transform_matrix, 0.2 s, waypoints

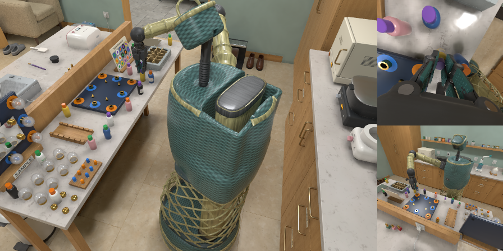R 669 -204 87, 0 0 -100, -92 -38 0, 17. Base. Camera -458 755 1015, 43 -57 -70, -78 -63 2
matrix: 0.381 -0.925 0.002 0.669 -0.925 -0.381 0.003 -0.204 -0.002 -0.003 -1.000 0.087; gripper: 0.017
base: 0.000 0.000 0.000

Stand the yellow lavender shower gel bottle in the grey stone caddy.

matrix: 0.381 -0.925 0.003 0.669 -0.925 -0.381 0.003 -0.203 -0.001 -0.004 -1.000 0.108; gripper: 0.012
